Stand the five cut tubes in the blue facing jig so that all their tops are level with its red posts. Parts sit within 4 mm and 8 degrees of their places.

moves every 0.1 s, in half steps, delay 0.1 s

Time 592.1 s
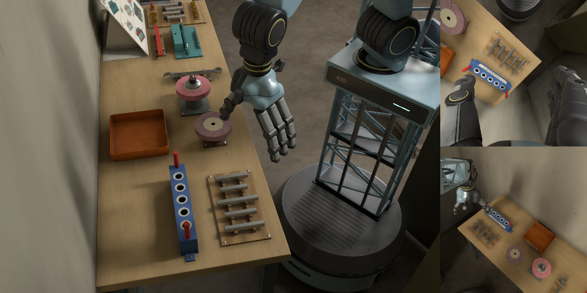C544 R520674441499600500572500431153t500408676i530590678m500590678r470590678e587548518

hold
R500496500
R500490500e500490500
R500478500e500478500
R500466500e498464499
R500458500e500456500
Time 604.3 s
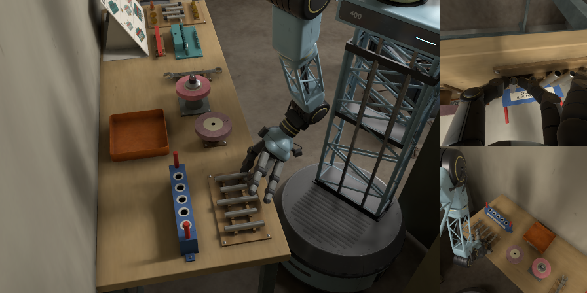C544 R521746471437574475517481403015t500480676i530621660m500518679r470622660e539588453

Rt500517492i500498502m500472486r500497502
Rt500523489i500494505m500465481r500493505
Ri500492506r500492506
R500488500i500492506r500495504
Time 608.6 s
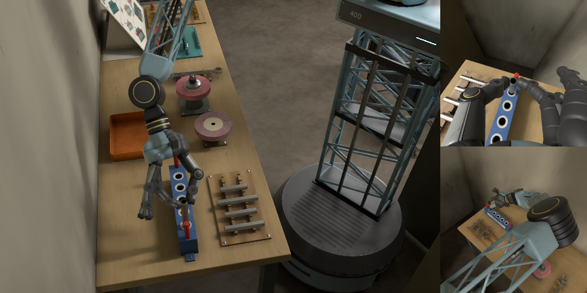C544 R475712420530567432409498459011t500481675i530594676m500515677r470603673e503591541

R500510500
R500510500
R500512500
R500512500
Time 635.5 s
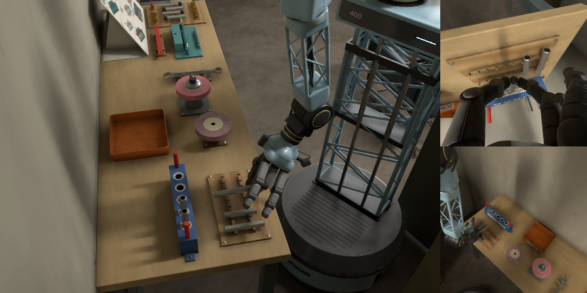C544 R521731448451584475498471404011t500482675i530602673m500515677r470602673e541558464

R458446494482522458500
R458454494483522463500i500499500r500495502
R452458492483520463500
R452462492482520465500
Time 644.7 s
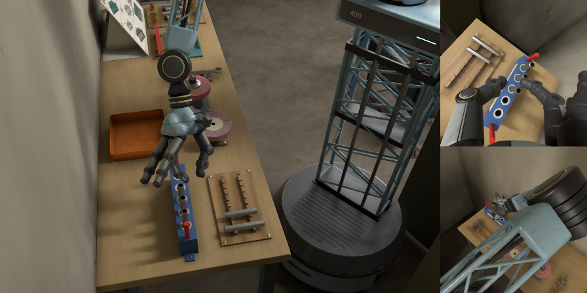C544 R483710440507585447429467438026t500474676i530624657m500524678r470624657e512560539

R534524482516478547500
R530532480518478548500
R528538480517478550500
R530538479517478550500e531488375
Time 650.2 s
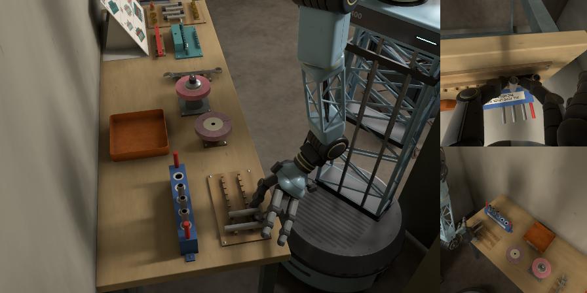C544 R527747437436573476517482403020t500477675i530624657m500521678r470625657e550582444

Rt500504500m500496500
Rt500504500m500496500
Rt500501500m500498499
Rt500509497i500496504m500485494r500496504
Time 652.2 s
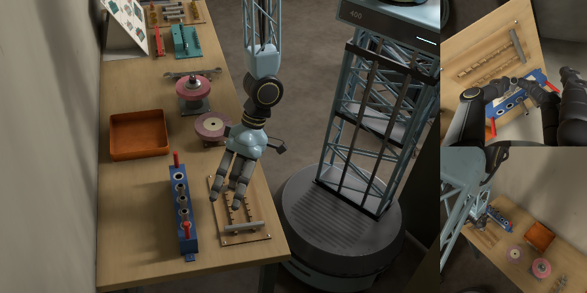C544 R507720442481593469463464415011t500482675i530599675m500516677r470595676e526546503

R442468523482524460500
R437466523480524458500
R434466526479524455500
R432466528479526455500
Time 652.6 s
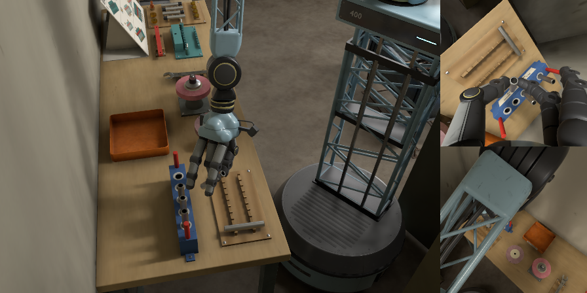C544 R496713446501591459440468427011t500482675i530599675m500516677r470595676e518549526

R432468526477526454500
R434474522479526455500
R435488518480524458500e471562556
R439502511483522463500
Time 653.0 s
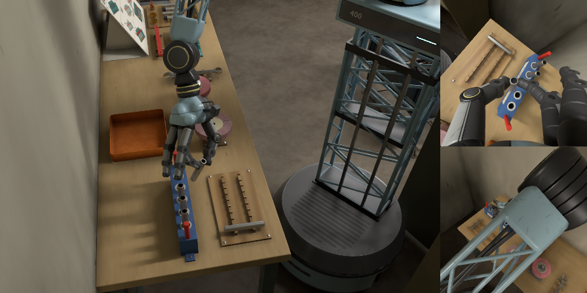C544 R483707451519582446420481443011t500482675i530599675m500516677r470595676e513558541

R446518505484520467500
R451524501486516472500
R460528499489514477500
R470524496492510485500
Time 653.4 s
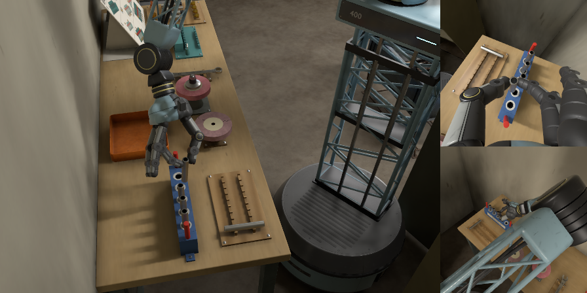C544 R473710452529571436411494454011t500482675i530599675m500516677r470595676e507573545

R482516496496506492500
R492506499497504497500
R498502499
hold
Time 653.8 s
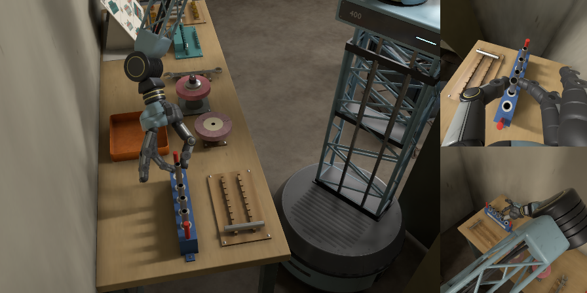C544 R470713451530567432409498458011t500482675i530599675m500516677r470595676e506578546

hold
hold
R500498500
hold
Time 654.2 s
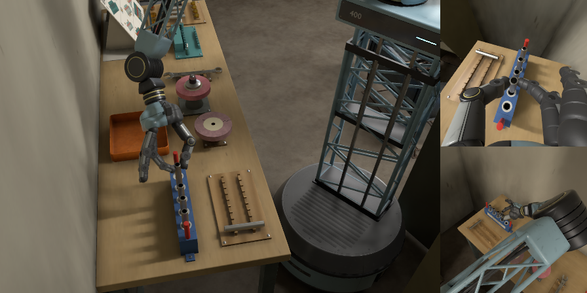C544 R470713451530567432409498458011t500482675i530599675m500516677r470595676e506578546

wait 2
R501502503
R501506504
R501510504
R501510504
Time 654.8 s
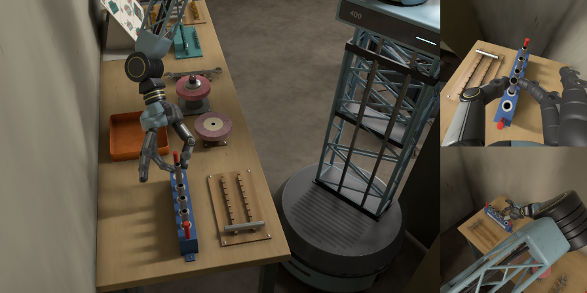C544 R470714452530567432409498458011t500482675i530599675m500516677r470595676e506579547

R501512504
R501512503
R500512500
R500510500
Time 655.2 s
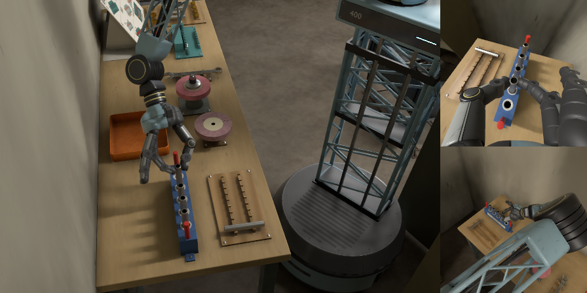C544 R470717452530567432409498458011t500482675i530599675m500516677r470595676e505581547

R500510500
R502510501
R500512500
R500512500
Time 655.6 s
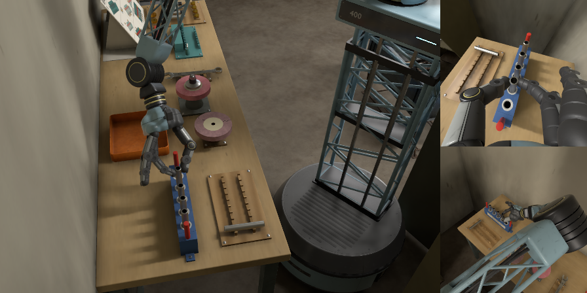C544 R470719452530567432409498458011t500482675i530599675m500516677r470595676e505583547

R500512500
R500512500
R500512500
R500512500
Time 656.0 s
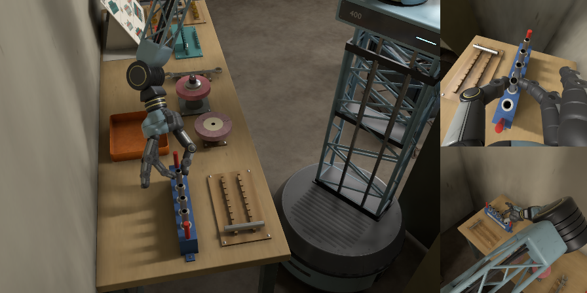C544 R470722452530567432409498458011t500482675i530599675m500516677r470595676e504585546

R500510500
R500510500
R502510501
hold
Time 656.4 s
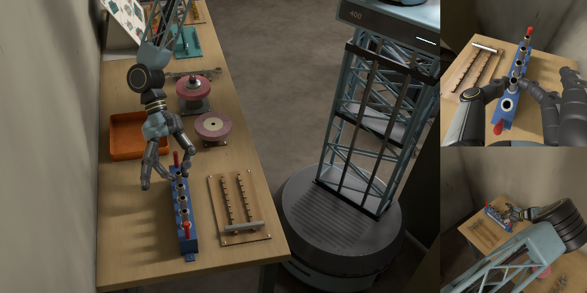C544 R470724452530567432409498458011t500482675i530599675m500516677r470595676e504587546

hold
R500500500
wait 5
Rt500511496m500482493
Rt500501500m500499500
Rt500499500m500501500
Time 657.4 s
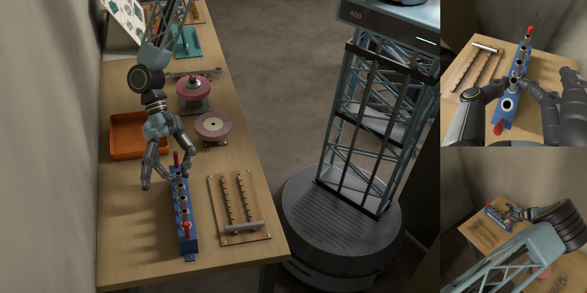C544 R470724452530567432409498458012t500481675i530599675m500516677r470595676e504587546

hold
Rt500499499m500500499
hold
Rt500496500m500503500
Rt500496500m500503500
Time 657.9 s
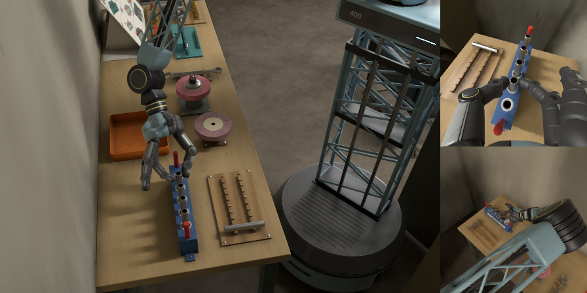C544 R470724452530567432409498458017t500479675i530599675m500519677r470595676e504587546

hold
Ri500511493m500502500r500513493
R499488502t500499501i500518488m500502501r500519490
R500470506t500499501i500519487r500523485
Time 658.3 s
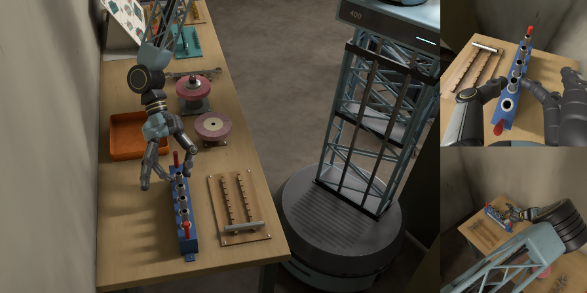C544 R470724453530567432409498458023t500476675i530608670m500522677r470605671e504586546

R504454508503496505500t500499501i500515489r500514490
R512450502506492513500i500509493m500501500r500510492
R524452491511486525500i500505495r500510491
R536460480516480535500i500503497r500508493
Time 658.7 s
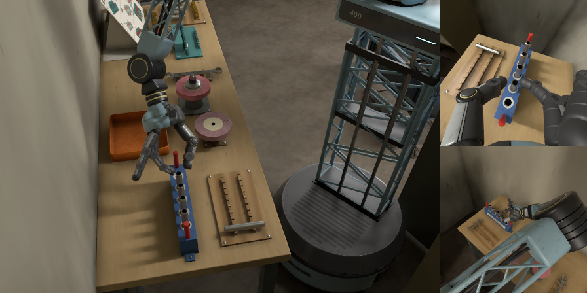C544 R472715453527572436412492454026t500475676i530623659m500523678r470619662e507574546

R547466474518474542500
R550472470519472544500r500505496
R554482470521472545500
R556496470521474545500r500504496
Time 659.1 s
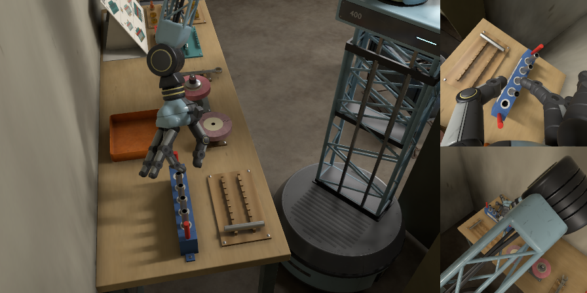C544 R481709448513585449426474437026t500475676i530624657m500524678r470623659e514556535

R563514468521474545500
R567528470520474547500
R570536468521474545500
R569538470520476542500
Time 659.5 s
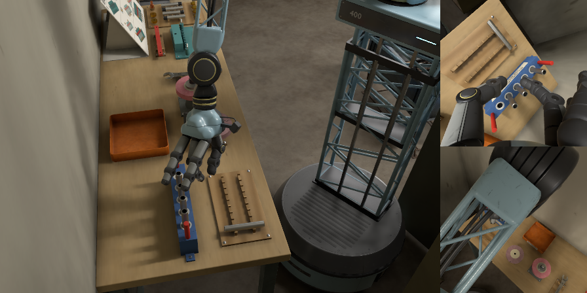C544 R493714442493592462449464422026t500475676i530624657m500524678r470625657e521547516

R565538469518478542500e546492368
R566540472518478542500e545504372
R568542472520476542500e542522375
R572544469521474545500e537538377
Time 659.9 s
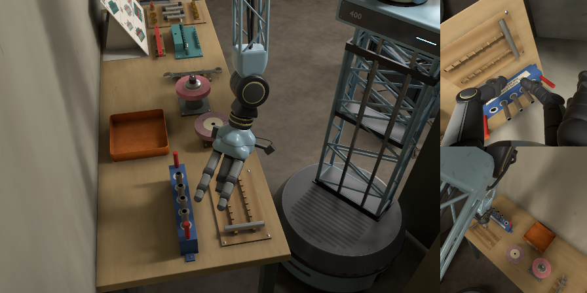C544 R506721436473591469473462411026t500475676i530624657m500524678r470625657e529548493

R573546470522474547500e531558384
R573546470522474547500e524574392
R571548471520476547500e522588396
R568548472520478542500e537592390
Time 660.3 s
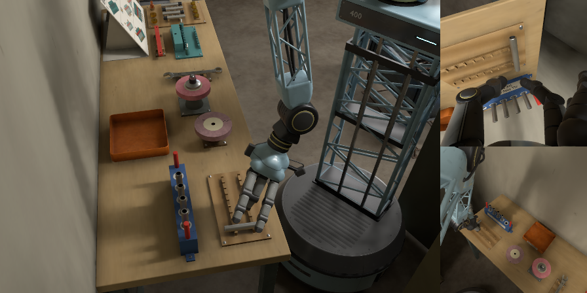C544 R519729430450583475501471404026t500475676i530624657m500524678r470625657e534561472

R561548476517480537500
R542546482512486527500
R524546491507492517500
R509540497501496509500
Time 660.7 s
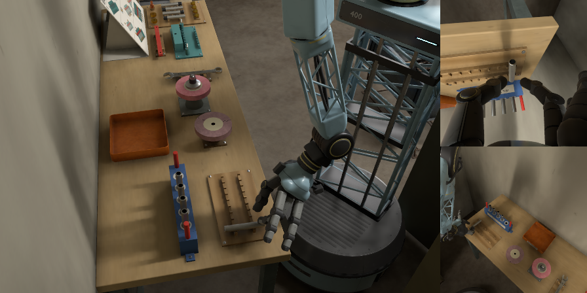C544 R528738426437574475516481403026t500475676i530624657m500524678r470625657e542575455

R504534499
R500520500
R500510500
hold
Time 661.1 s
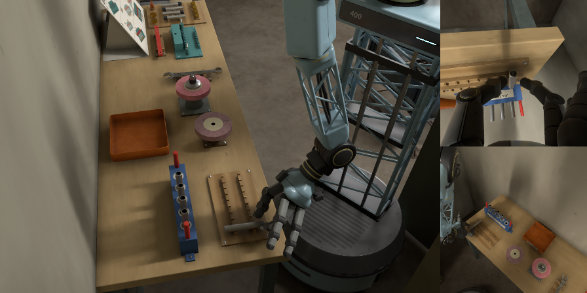C544 R528743426436573475517481403026t500475676i530624657m500524678r470625657e542581452

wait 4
R500500500
R500504500502502501500
R501508498
R501510498502504501500e496512499
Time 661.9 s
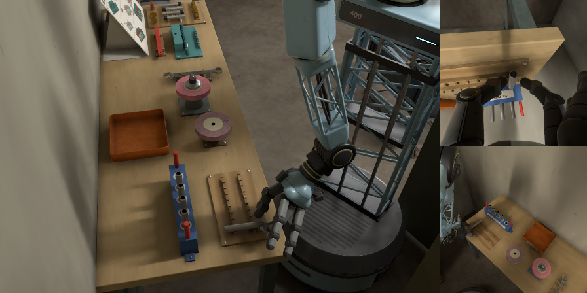C544 R529743426436573476516482403026t500475676i530624657m500524678r470625657e542582451

R501510498e493512502
R498510499e499510497
R500512500e499510497
R500510500e501508496
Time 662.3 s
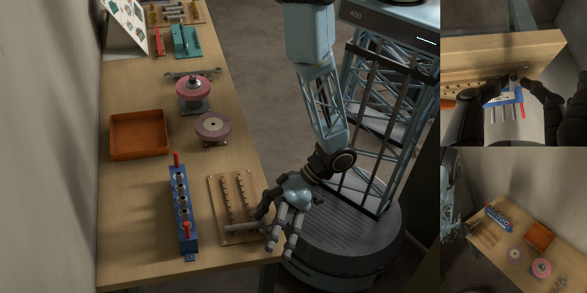C544 R528745425436573477515483403026t500475676i530624657m500524678r470625657e542584451

R499510502e498508499
hold
R500500500t500499500
hold
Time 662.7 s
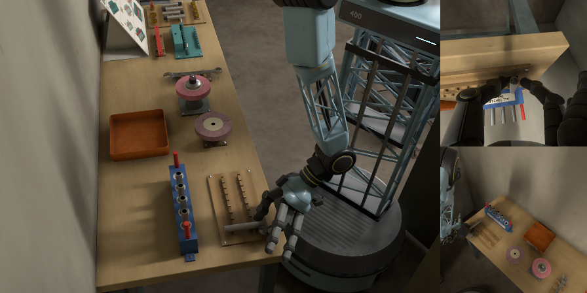C544 R528747426435573477515483403025t500475676i530624657m500524678r470625657e542585451

hold
Rt500499500
hold
Rt500498501
Rt500502500m500497500
R500498500t500504500m500495500
hold
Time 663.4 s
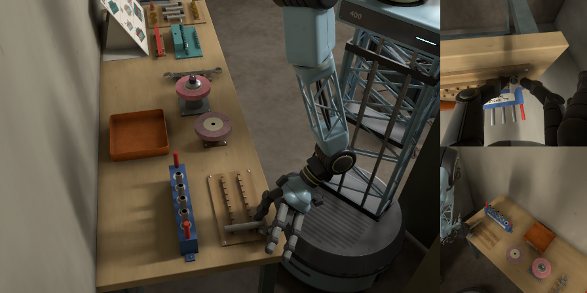C544 R529746425436573477515483403024t500475676i530624657m500522678r470625657e542585451

Rt500504500m500495500
Rt500504500m500495500
Rt500504500m500495500
Rt500502499m500496498
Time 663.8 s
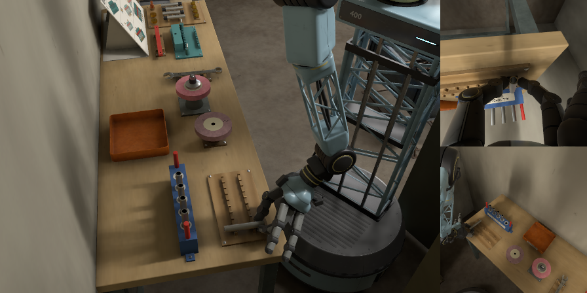C544 R529746425436573477515483403015t500479676i530624657m500518678r470625657e542585451

Rt500512495i500496504m500480491r500495504
Rt500522490i500493506m500466482r500493506
Rt500526487i500493506m500461477r500493506
R500492500i500492506m500462478r500492506
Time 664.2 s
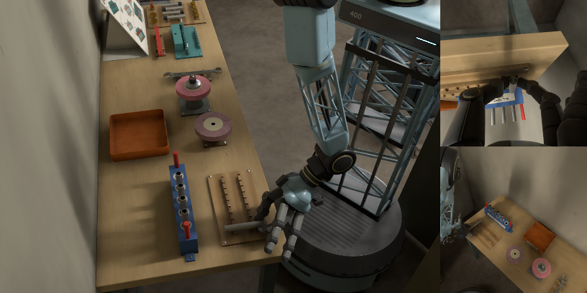C544 R529746425436573477515483403011t500481675i530620661m500515677r470620661e542585451

R500476500499502497500t500526487i500492506m500461477r500492506
R496456501496504492500i500492506r500492505
R485438499490512480500i500492505r500492505
R475430498486520466500i500492505r500492505e457400591
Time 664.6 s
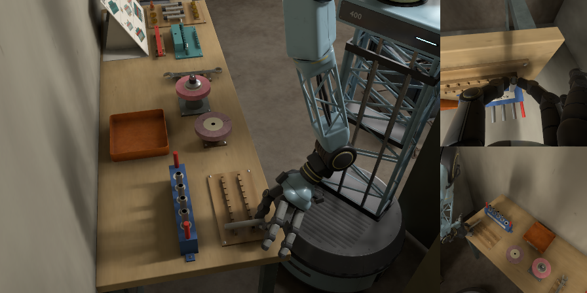C544 R528741425438575477512480403011t500481675i530611668m500515677r470611667e540575456

R465430503482524458500i500492505r500492505
R458436513481524456500i500492505r500492505
R451444526481524456500r500491504e459418623
R446448537480524458500r500493504e465428623
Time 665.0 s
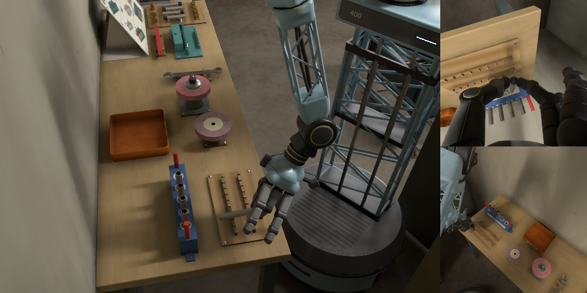C544 R522728427456587476490469406011t500481675i530601674m500515677r470601673e531557479

R437452549479524457500e473436619
R430456557479524455500e475446618
R430458559481524456500e471462623
R435462554484522459500e466480626
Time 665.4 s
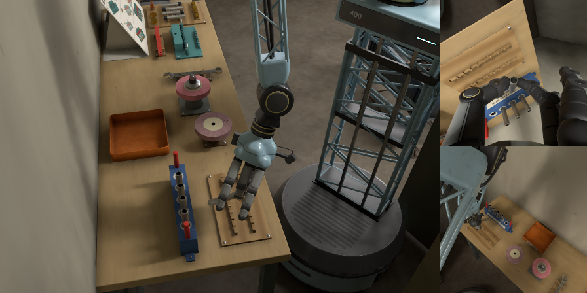C544 R510719436478593469465463414011t500481675i530599675m500515677r470596676e526546501

R435462554482522460500
R430460557480524458500e471500623
R427458562479526455500e476506616
R426458564480526453500e478514602
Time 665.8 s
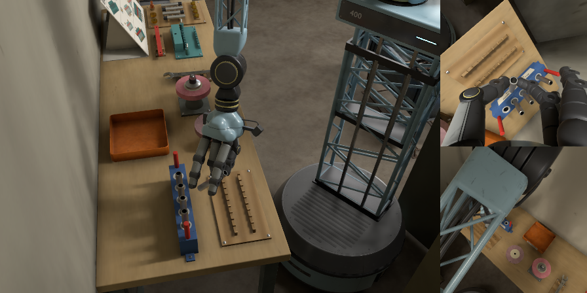C544 R497711447498592460442467426011t500481675i530599675m500515677r470596676e521545524

R425460561477526454500e478522590
R425464559479526455500e478532579
R428478550480524458500e472546564
R435492537482522460500
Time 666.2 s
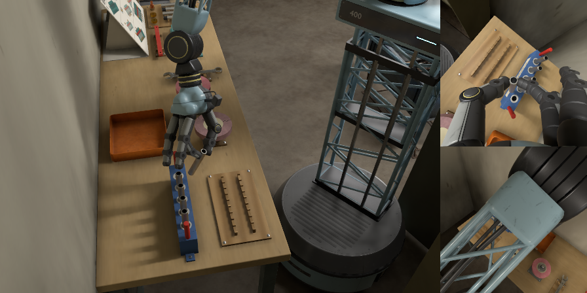C544 R483704459517583447421479442011t500481675i530599675m500515677r470596676e517550540

R441510520484520465500
R446522511487518470500
R454526504489514477500
R464526501491512482500
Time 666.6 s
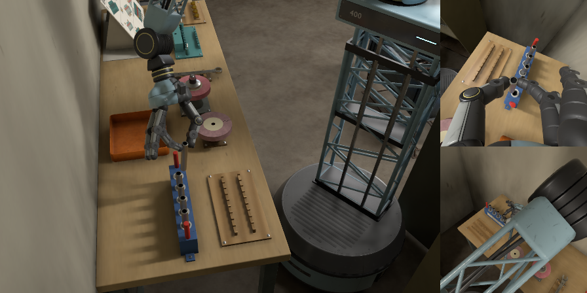C544 R472706463528572436411494454011t500481675i530599675m500515677r470596676e510564545

R478518497493508489500
R488510498496504494500
hold
hold
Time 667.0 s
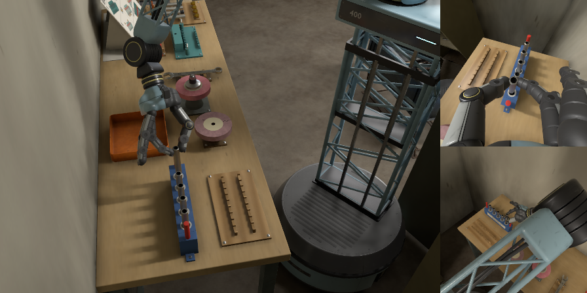C544 R468709463530567432409498458011t500481675i530599675m500515677r470596676e508570546

hold
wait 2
R500500500
R499504502
R499510502
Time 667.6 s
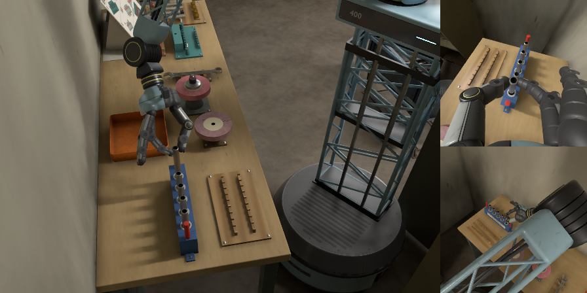C544 R468709463530567432409498458011t500481675i530599675m500515677r470596676e508571546

R501512503
R501512503501500503500
R499512502
R500512500
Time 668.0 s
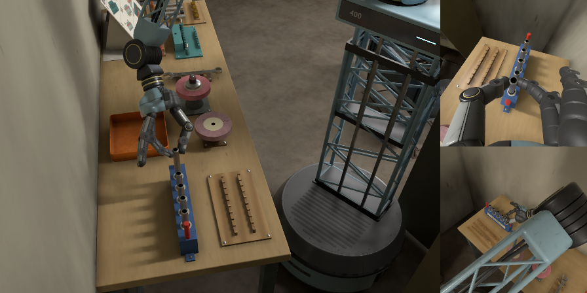C544 R468711463529568432409498458011t500481675i530599675m500515677r470596676e508572546

R500512500
R500510500
R500510500
R500510500
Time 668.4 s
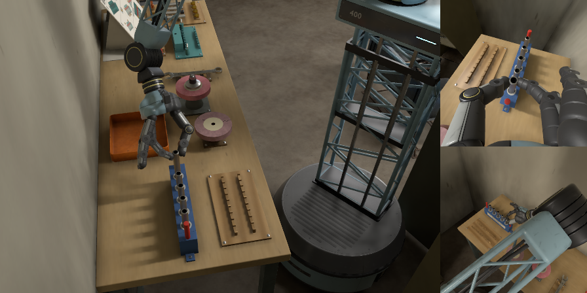C544 R468714463529568432409497458011t500481675i530599675m500515677r470596676e507574546

R500512500
R500512500
R502512501
R502510501
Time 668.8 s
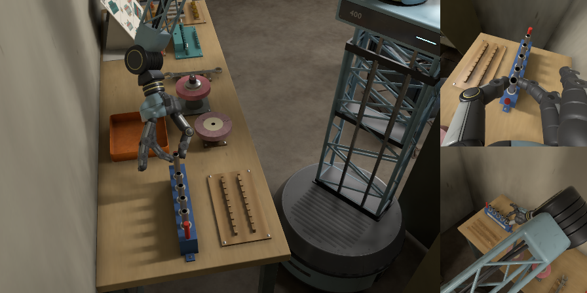C544 R468716463529568432409497458011t500481675i530599675m500515677r470596676e506576546

R500510500
R500510500
R500512500
R500512500
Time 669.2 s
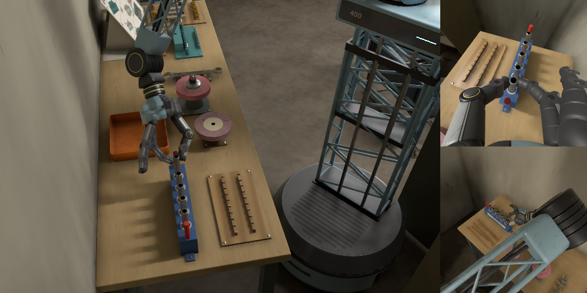C544 R468718463529568432409497458011t500481675i530599675m500515677r470596676e506578546

R500512500
R503510499
R503510499
R500510500
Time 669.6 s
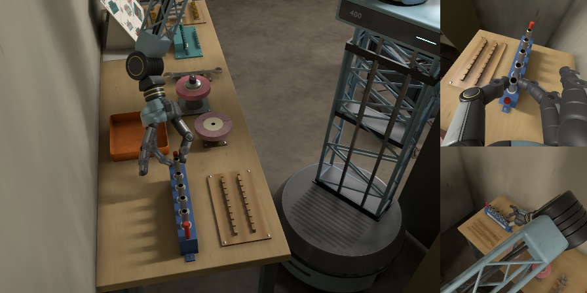C544 R468721463529568432409497458011t500481675i530599675m500515677r470596676e505580546

R500512500
R500512500
R500512500
R500510500
